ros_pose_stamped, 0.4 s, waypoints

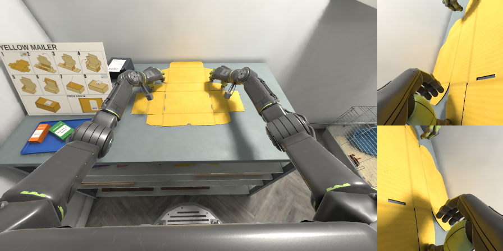R 761 -173 25, 53 -5 -85, 55 78 30, 49, tips 13 13 124, 21 77 125, 4 77 125, -12 78 122, -28 80 110. L 761 157 24, 53 6 -84, -58 75 -31, 49, tips 11 -13 125, 21 -77 125, 4 -78 125, -12 -78 122, -27 -80 110. Base. Head -1 54. Camera 97 -2 536, 59 -1 -81, -2 -100 0
right_pose: {position: {x: 0.7613, y: -0.1726, z: 0.0246}, orientation: {x: 0.325, y: 0.904, z: 0.067, w: 0.269}}
right_gripper: {position: 0.0493}
right_thumb: {thumb_x: 0.0132, thumb_y: 0.0126, thumb_z: 0.1241}
right_index: {index_x: 0.0209, index_y: 0.0770, index_z: 0.1254}
right_middle: {middle_x: 0.0041, middle_y: 0.0768, middle_z: 0.1253}
right_ring: {ring_x: -0.0124, ring_y: 0.0784, ring_z: 0.1217}
right_little: {little_x: -0.0276, little_y: 0.0798, little_z: 0.1095}
left_pose: {position: {x: 0.7610, y: 0.1574, z: 0.0242}, orientation: {x: -0.344, y: 0.896, z: -0.069, w: 0.271}}
left_gripper: {position: 0.0492}
left_thumb: {thumb_x: 0.0114, thumb_y: -0.0132, thumb_z: 0.1246}
left_index: {index_x: 0.0210, index_y: -0.0773, index_z: 0.1254}
left_middle: {middle_x: 0.0041, middle_y: -0.0776, middle_z: 0.1252}
left_ring: {ring_x: -0.0124, ring_y: -0.0779, ring_z: 0.1217}
left_little: {little_x: -0.0272, little_y: -0.0799, little_z: 0.1096}
base: {forward: 0.0000, left: 0.0000, turn_left: 0.000}
head: {pan: -0.019, tilt: 0.937}

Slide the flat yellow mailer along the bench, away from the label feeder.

right_pose: {position: {x: 0.7608, y: -0.1711, z: 0.0315}, orientation: {x: 0.325, y: 0.904, z: 0.069, w: 0.268}}
right_gripper: {position: 0.0361}
right_thumb: {thumb_x: 0.0187, thumb_y: 0.0190, thumb_z: 0.1249}
right_index: {index_x: 0.0209, index_y: 0.0778, index_z: 0.1255}
right_middle: {middle_x: 0.0041, middle_y: 0.0770, middle_z: 0.1254}
right_little: {little_x: -0.0276, little_y: 0.0796, little_z: 0.1096}
left_pose: {position: {x: 0.7597, y: 0.1547, z: 0.0284}, orientation: {x: -0.345, y: 0.897, z: -0.072, w: 0.267}}
left_gripper: {position: 0.0357}
left_thumb: {thumb_x: 0.0224, thumb_y: -0.0174, thumb_z: 0.1240}
left_index: {index_x: 0.0209, index_y: -0.0775, index_z: 0.1259}
left_middle: {middle_x: 0.0041, middle_y: -0.0779, middle_z: 0.1252}
left_ring: {ring_x: -0.0124, ring_y: -0.0777, ring_z: 0.1217}
left_little: {little_x: -0.0272, little_y: -0.0802, little_z: 0.1096}
